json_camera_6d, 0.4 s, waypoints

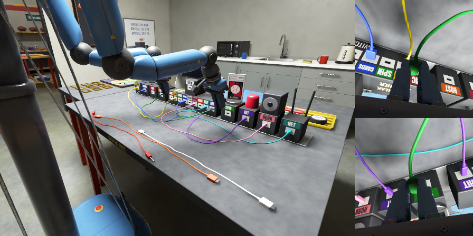R 187 -60 807, 34 75 57, -57 -31 76, 16. L -67 -154 1046, 22 70 68, -84 -22 50, 16. Base. Camera 377, -1 -92 -39
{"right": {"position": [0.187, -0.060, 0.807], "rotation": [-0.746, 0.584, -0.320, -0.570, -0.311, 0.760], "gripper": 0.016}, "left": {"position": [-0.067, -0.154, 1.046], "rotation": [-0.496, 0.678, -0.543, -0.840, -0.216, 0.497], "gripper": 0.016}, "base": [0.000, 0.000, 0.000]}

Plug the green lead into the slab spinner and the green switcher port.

{"right": {"position": [0.209, -0.048, 0.838], "rotation": [-0.648, 0.629, -0.430, -0.699, -0.267, 0.664], "gripper": 0.000}, "left": {"position": [-0.021, -0.132, 1.051], "rotation": [-0.636, 0.632, -0.443, -0.717, -0.271, 0.642], "gripper": 0.000}, "base": [0.000, 0.000, 0.000]}
